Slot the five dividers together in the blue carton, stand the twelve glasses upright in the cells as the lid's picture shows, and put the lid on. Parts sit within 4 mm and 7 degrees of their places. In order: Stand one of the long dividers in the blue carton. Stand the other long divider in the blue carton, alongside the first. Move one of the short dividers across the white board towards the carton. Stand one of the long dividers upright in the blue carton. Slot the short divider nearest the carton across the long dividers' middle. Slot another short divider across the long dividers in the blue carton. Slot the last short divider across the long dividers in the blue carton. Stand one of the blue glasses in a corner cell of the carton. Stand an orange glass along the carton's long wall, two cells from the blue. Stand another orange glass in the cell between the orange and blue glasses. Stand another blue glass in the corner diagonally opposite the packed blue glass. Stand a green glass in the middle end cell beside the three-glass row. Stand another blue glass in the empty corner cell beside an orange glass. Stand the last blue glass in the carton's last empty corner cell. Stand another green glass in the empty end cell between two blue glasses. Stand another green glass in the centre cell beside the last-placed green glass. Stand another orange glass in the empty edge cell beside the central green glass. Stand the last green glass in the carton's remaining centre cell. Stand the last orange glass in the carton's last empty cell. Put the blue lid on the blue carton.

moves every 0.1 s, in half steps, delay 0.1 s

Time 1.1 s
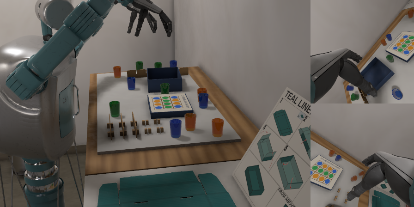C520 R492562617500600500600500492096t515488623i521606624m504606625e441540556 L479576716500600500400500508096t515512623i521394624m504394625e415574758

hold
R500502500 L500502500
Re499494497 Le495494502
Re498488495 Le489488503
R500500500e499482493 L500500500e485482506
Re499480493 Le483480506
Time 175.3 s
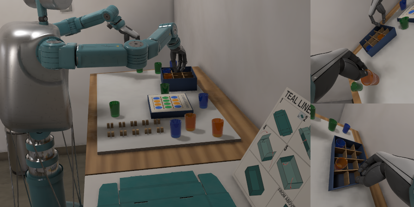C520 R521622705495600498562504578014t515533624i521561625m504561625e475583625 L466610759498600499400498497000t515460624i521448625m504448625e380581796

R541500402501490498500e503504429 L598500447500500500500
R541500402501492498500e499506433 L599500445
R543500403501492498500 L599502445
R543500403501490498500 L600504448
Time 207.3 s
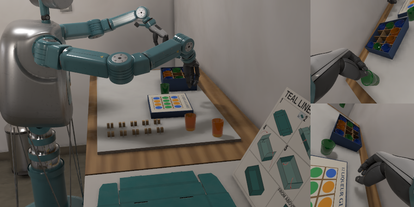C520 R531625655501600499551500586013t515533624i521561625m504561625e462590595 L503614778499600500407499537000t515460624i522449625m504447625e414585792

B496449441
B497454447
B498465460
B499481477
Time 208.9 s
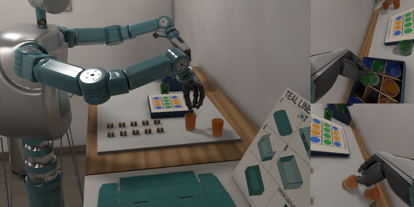C520 R527625592500600500568500573013t515533624i521561625m504561625e446590549 L525622719496600502419495559000t515460624i522449625m504447625e441588750

L500538500t502490497i499506498m500503498
L500518500t500497499i499502499m500501499
L500510500t499501500i500500499m499499500
Lt500501500i500499500m500498501
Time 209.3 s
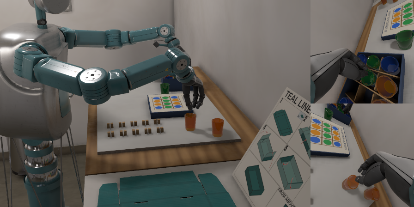C520 R527625592500600500568500573013t515533624i521561625m504561625e446590549 L525631719496600503419495559000t515460624i521447626m504447625e441592750

Lt500502500i500498500m500498500
Lt500502500i500498500m500497500
Lt500503500i500497500m500497500
Li500497500m500497500
L500488500t500505500i500494500m500495500
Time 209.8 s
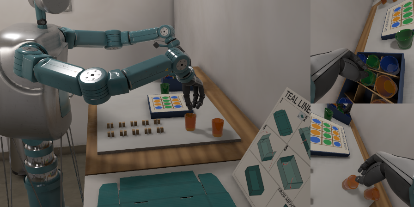C520 R527625592500600500568500573013t515533624i521561625m504561625e446590549 L525632719496600503419495559004t515464624i522445625m504444625e441592750

R502500501 L500466500t500503500i500494500
L497452494500498500500
L490454481498494499500t500501500
L479468461498486499500m500499500
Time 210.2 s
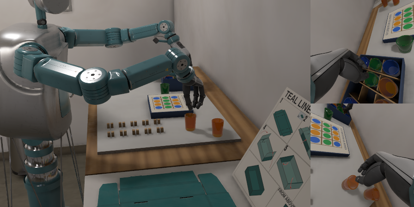C520 R527625592500600500568500573013t515533624i521561625m504561625e447590549 L525625718496600503419495558013t515467624i522439625m504439625e441590751

R499500502 L465484435499478497500e490496517
L458498415499472497500
L452502405497470496500
L452508405497468496500
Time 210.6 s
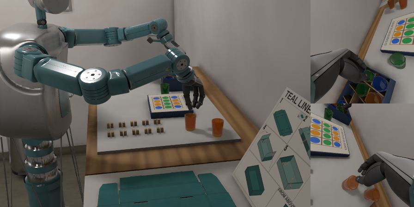C520 R527625593500600500568500573013t515533624i521561625m504561625e447590549 L517622703498600502410497544014t515467624i522438625m504439625e439589753

L455514408497470496500
L462518424498474499500
L474514449498482499500
L487510474
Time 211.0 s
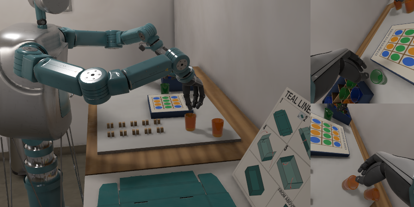C520 R527625592500600500568500573013t515533624i521561625m504561625e446590549 L508625685500600500403500524014t515467624i522438625m504439625e442593748

L494504490
hold
L500500500500500500500
hold
R500502500 L502504501
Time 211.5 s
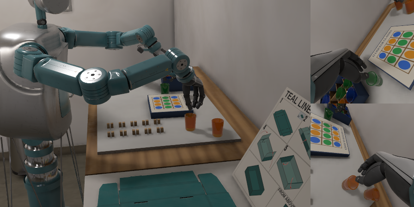C520 R527625593500600500568500573013t515533624i521561625m504561625e446590549 L508625684500600500403500523014t515467624i522438625m504439625e442593748

R500516500 L500516500
R501530498t500503500i500497500m500498501 L500528500500498500500t500497500i499502500m500502500
R501534498t500505500i500495500m500496501 L500534500t500495500i499505500m500504500
R500530500i500495500m500496500 L500530500m500504500
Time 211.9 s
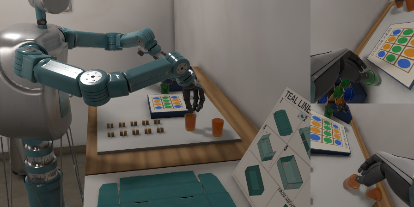C520 R527630592500600500568500573010t515535624i521559626m504559626e446592549 L508630684500600500402500522010t515465624i521440625m504440625e442596748

Rt500505500i500494500m500494500 L500518500t500495500i500505500m500505500
R499506502t500504500i500494500m500494500 Lt500496500i500505500m500505500
Rt500504500i500494500m500495500 Lt500496500i500505500m500505500
Ri500498499m500496499 Lt500496500i500506500m500505500
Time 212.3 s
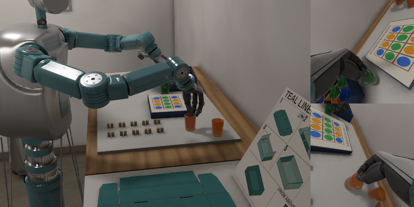C520 R527632593500600500568500573000t515539625i521553626m504553626e446593549 L508632684500600500402500522000t515461625i521445626m504446625e441597748

Rt501505498i500496498m500499499 Lt500497499i500502499m500500499
R500492500t501510496i499493497m501497498 L500488500t501492497i500505498m500501499
R500472500t502513495i499491497m501496498 L500464500t502488495i499508496m501502498
R500446496 L500436500t502486494i500505496e509462500
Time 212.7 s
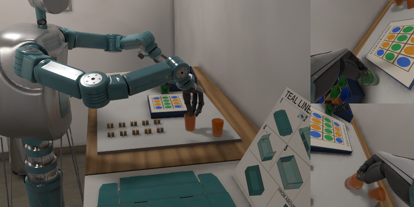C520 R527631592500600500568500573000t515540624i521553626m504553625e446593549 L508631684500600500402500522000t515461625i521449626m504446625e441596748

R502426488i499490496 L500416500t502484495i500506497m501505499
R506422469500498500500m500496498 L500422500m500505498
R510430446499494502500 L500450500t502487496i499509496m500506498
R511454431499494502500 L500478500i498510496
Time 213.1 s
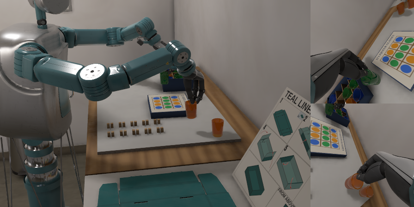C520 R528615586500600500567500575000t515540624i520552626m504552625e448585550 L508615684500600500402500522000t515458624i522447626m504447625e444588747

R511482431499494502500
R510502446 L500498500
R506506469500498500500
R502506488
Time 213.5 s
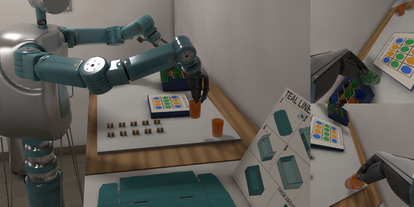C520 R530614575499600500564501576000t515540624i520552626m504552625e448582551 L508614684500600500402500522000t515459624i521446626m504447625e444587747

R500502496
hold
hold
hold
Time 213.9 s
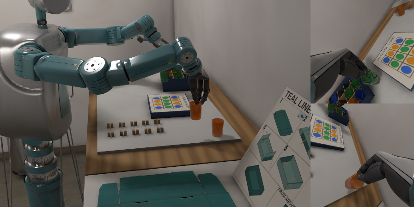C520 R530614574499600500564500577000t515540624i520552626m504552625e449582551 L508614684500600500402500522000t515459624i521446626m504447625e444587747

B500501503
B501503511
B501505523
B501506535
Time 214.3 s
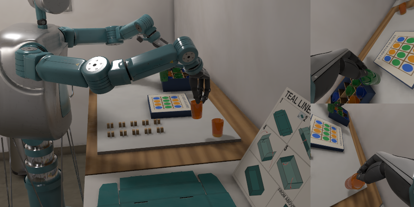C520 R532614579500600500563500578000t515540624i520552626m504552625e450582553 L507614688500600500402500520000t515459624i521446626m504447625e442587749

R501500503 B502508545
B503511554
B503512563
B503513569
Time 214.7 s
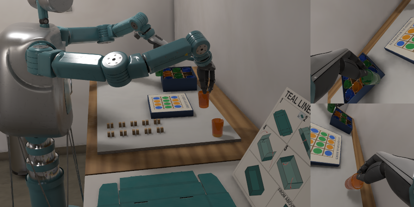C520 R542614614499600500548501588000t515540624i520552626m504552625e467582576 L499614717500600500400500503000t515459624i521446626m504447625e424587767

B503514574
B503515576
B503515577
B503515575
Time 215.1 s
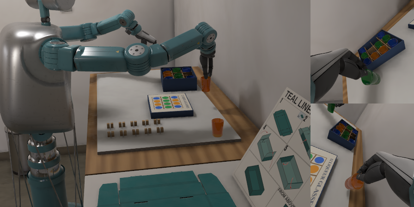C520 R546614663499600499527501596000t515540624i520552626m504552625e481582608 L481614753500600500402500480000t515459624i521446626m504447625e396587784

B502514572
B502513567
B502511560
B502510552
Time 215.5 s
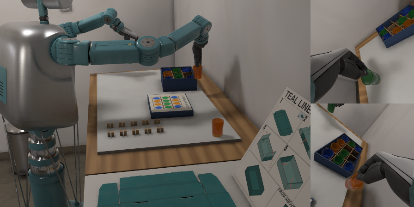C520 R541614702500600499509501600000t515540624i520552626m504552625e487582633 L460614779500600500408500462000t515459624i521446626m504447625e374587793

B502508542
B502506531
B501503519
hold
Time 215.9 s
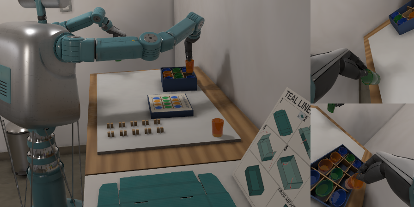C520 R534614727500600499496501600000t515540624i520552626m504552625e489582655 L444614793500600500413500451000t515459624i521446626m504447625e354587797

hold
hold
hold
hold
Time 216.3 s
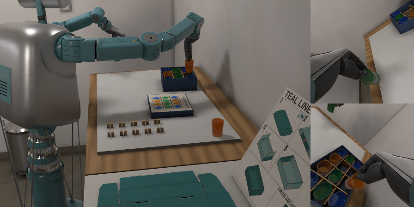C520 R534614727500600499496501600000t515540624i520552626m504552625e489582655 L444614793500600500413500451000t515459624i521446626m504447625e354587797

hold
hold
R499520502497500501500
R498544503494500503500
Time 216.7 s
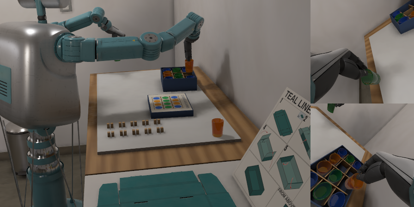C520 R534614727500600499496501600000t515540624i520552626m504552625e489582655 L444614793500600500413500451000t515459624i521446626m504447625e354587797

R498566503495498502500
R499572502
R500560500
R500538500t501510496i500493497m500498499
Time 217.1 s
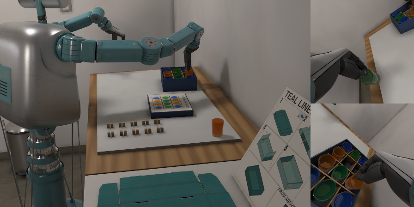C520 R534629727499600496495504600000t515540624i520552626m504552625e488589656 L444614793500600500413500451000t515459624i521446626m504447625e354587797

R500518500t500503499i500498499m500499500
R500508500t500499500i500501500m500501500
R500502500t500499500m500501500
Rt500498500i500502500m500502500
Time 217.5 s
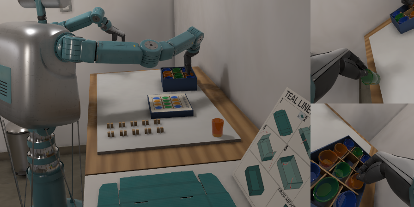C520 R534632727499600497495503600000t515539624i521554626m504553625e488590656 L444614793500600500413500451000t515459624i521446626m504447625e354587797

Rt500498500i500502500m500503500
Rt500497500i499503500m500503500
Ri500504500m500503500
R500488500t500496500i500506500m500505500 L502496501
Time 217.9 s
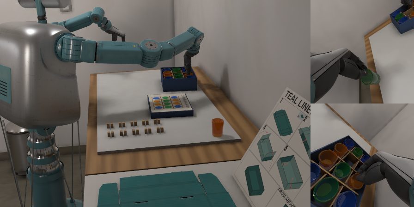C520 R533632727499600496495503600005t515536624i520556626m504556625e488590656 L444614793500600500413500451000t515459624i521446626m504447625e354587797

R500470500m500505500 L504486505
R503456495500502500500 L513480518
R511454485500506500500 L526482540
R524464470500514500500t501499500i501500500 L543488563
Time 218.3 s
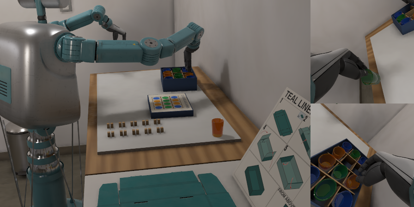C520 R534625727499600497497503600013t514533624i520561626m504561625e488588656 L446611796500600500413500451000t515459624i521446626m504448625e355586797

R538482452502524501500 L556496580500498500500
R549496436503530499500 L561506584
R554502427503534499500e507500442 L559512583
R556502424501536498500e504496443 L548516570501498498500
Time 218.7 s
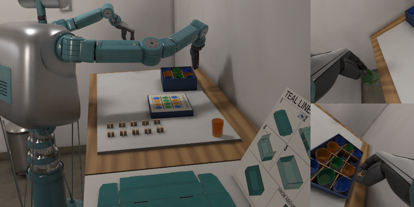C520 R542622716499600498514502599014t515532624i521561626m504561625e489586649 L457611812500600499413499450000t515459624i521446626m504448625e365583793

R556504424501536498500 L533514548
R555508426501534498500 L519510527
R552514431501532498500
R543516444501526498500
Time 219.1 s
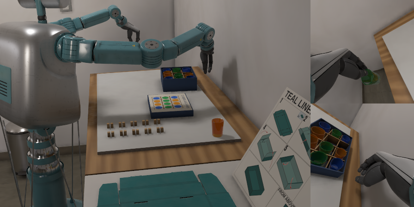C520 R555623698499600499542501591014t515532624i521561626m504561625e490586637 L463614821500600499414500450000t515459624i521446626m504448625e375581787

R529514464501518498500
R516510479501510498500
R507504492 Lt503487495m500504498
hold
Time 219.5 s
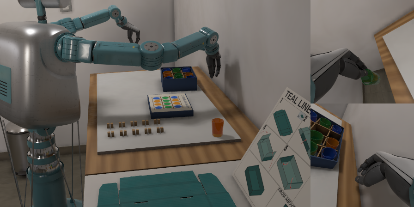C520 R560626693500600500549500587014t515532624i521561626m504561625e490587635 L463614821500600500414500449000t515459624i521446626m504448625e375581787

L500500500
hold
B500500499
B499498492
B498494479
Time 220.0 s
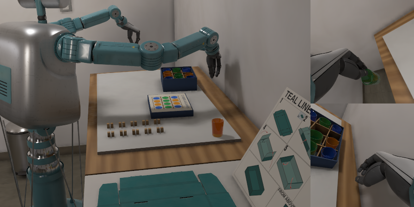C520 R560625693500600500549500587014t515532624i521561626m504561625e490587635 L463614821500600500414500450000t515459624i521446626m504448625e375581787

B496490464
B494487451
B492485440
B492483433
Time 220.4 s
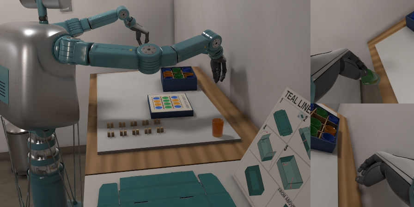C520 R563626669500600500558500582014t515532624i521561626m504561625e487587618 L479614806500600499409500458000t515459624i521446626m504448625e388581781

B492482430
B491482429
B491483432
B493484439
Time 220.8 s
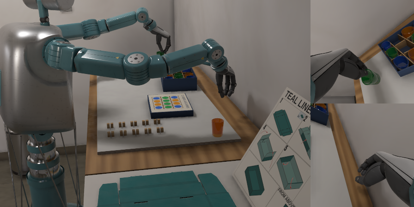C520 R560626612500600500575500566014t515532624i521561626m504561625e472587576 L511614764500600500402500481000t515459624i521446626m504448625e419581759

B494487449
B495490462
B497494476
B499498490
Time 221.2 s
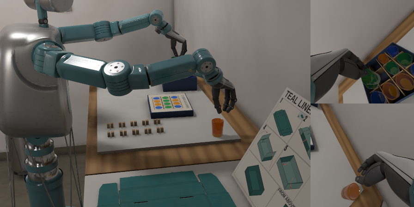C520 R552626580500600500583500555014t515532624i521561626m504561625e463587560 L524614738500600500400500494000t515459624i521446626m504448625e429581747

hold
hold
hold
hold
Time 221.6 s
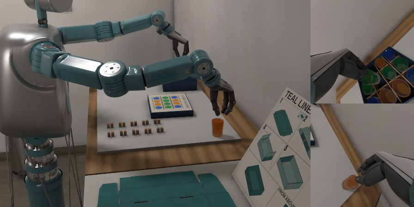C520 R550625577500600500584500554014t515532624i521561626m504561625e461587558 L525614735500600500400500496000t515459624i521446626m504448625e431581746

hold
hold
R500508500 L503522502503500506500
R501516498 L507546504509500512500t502488496i500511496
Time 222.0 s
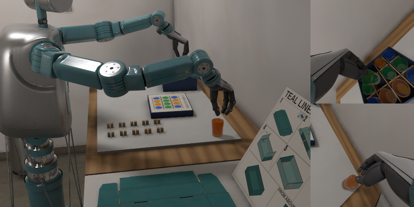C520 R550625576500600500584500554014t515532624i521561626m504561625e461587558 L525614735500600500400500496000t515459624i521446626m504448625e432581745

R503520499 L505568503508500511500
R503520502 L502574501
R501516503 L498558503
R499514502t500502500i500496500m500497500 L499534502t501490497i499507497m500503499
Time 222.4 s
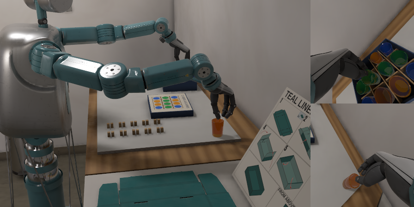C520 R551629576500600500584500554014t515532624i521561626m504561625e461589558 L526627735494600504400494496000t515459624i522447626m504448625e433585740

R499514497t500504500i500494500m500495500 L500516500t500496499i499502499m500501500
R501514498t500504500i500494500m500495500 L500508500t500501500i500499500m500499500
R500510500t500504500i500493499m500494499 Lt500501500i500499500m500499500
Rt500504500i500494499m500494500 Lt500502500i500499500m500498500
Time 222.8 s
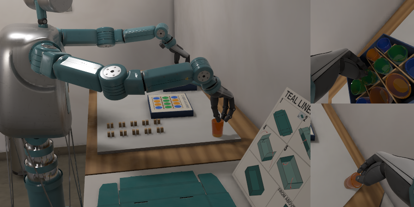C520 R551632576500600500584500554007t515535624i522556626m504557626e461590558 L526631735494600504400494496000t515460625i522446626m504447626e433587741

Rt500504500m500495500 Lt500502500i500498500m500497500
Rt500504500i499500500 Lt500504500i500496500m500496500
Rt500503499i499497499m500500499 Li500495500
Rt501508496i499494497m500499498 Lt500502500
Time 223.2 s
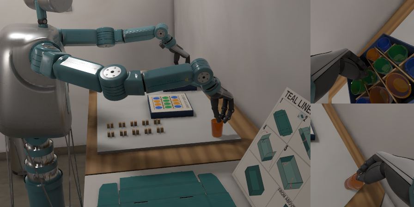C520 R551633576500600500584500554000t515538625i521553626m504552626e461590558 L526631735494600504400494496005t515463625i522444626m504443625e433587741

Rt501512495i499490496m501497498
R500486500i499492497 L500488500i500497500
R497464498500498500500i499492497 L500468500i500500499
R487436490500490500500 L493454501i499501500
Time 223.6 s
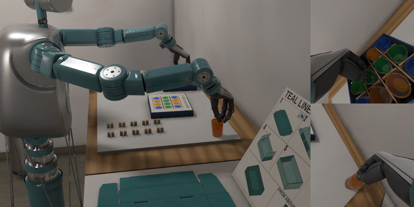C520 R551631576500600500584500554000t515539624i521552625m505552625e461589558 L526630736494600504400494496008t515465625i522440626m504442625e433586741

R476412482500480500500 L478454502499502497500i499502500
R464410475500472500500 L457466503499504497500
R455430470500466500500 L430484507497506496500e447518592
R451456468500464500500 L408498508497508498500
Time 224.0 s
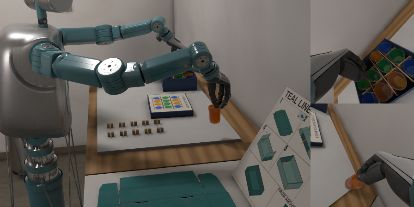C520 R545614572501600500575500566000t515539624i521552625m505552625e459582555 L519622736496600503400496498008t515465625i521442626m504442625e426587753

R451478466499462502500 L394506509497510498500
R451494466499460502500 L392510508497510498500
R449500465499460502500 L397514509495510497500
R449502465499462502500 L414516507497508498500
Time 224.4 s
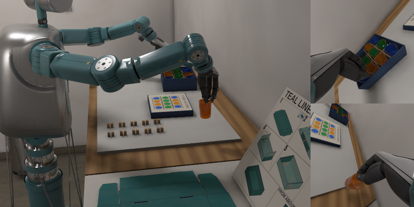C520 R535610565500600500553500585000t515539624i521552625m505552625e457581551 L498623738499600502400499504008t515465625i521442625m504442625e409593771

R449500465500462500500 L440516505497506498500
R449502465502460501500 L467512502497504501500
R449504465499460502500 L487506502
R451506466499462502500 L497502501
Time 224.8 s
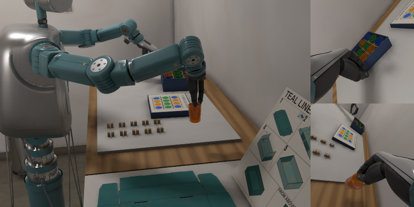C520 R524610557501600500527500596000t515539624i521552625m505552625e455581548 L487625739501600500400501508008t515465625i521442625m504442625e401595776

R452512466499464502500
R458516472499468502500
R471516482499478502500
R484512491499488502500
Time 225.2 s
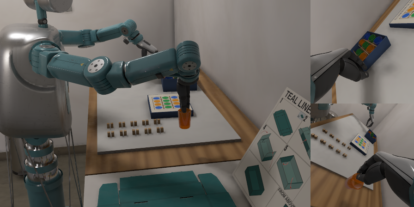C520 R515612551500600500505500600000t515539624i521552625m505552625e453581546 L487626739500600500400500508008t515465625i521442625m504442625e401595776

R493506496500494500500
R498502499500498500500
hold
hold
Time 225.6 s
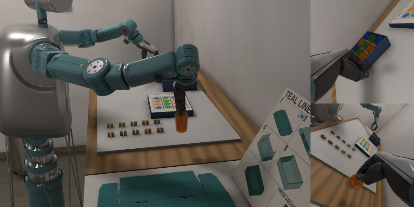C520 R513614550500600500499500600000t515539624i521552625m505552625e452582546 L487626739500600500400500508008t515465625i521442625m504442625e401595776

B500501502
B502503509
B504505519
B505509531
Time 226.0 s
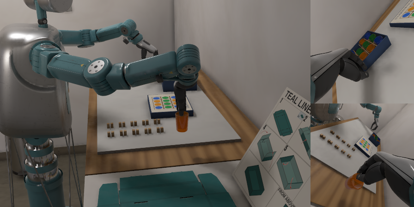C520 R514614552500600500498500600000t515539624i521552625m505552625e454582547 L486625740500600500400500507008t515465625i521442625m504442625e400595777

B506512541
B508515550
B510517558
B511519565
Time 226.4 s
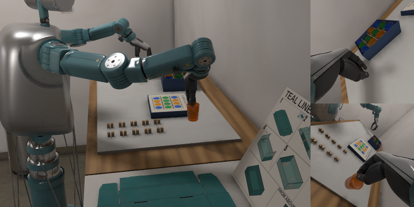C520 R526614576500600500487500599000t515539624i521552625m505552625e466582565 L476625760500600500400500495008t515465625i521442625m504442625e386595786

B511520570
B511522574
R498498499 B512523577
B512523579
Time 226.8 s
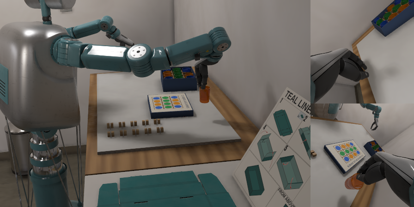C520 R539614623500600500466500594000t515539624i521552625m505552625e484582599 L452625792500600500403500474008t515465625i521442625m504442625e358595798

B512523578
B512522576
B511521572
B510520568
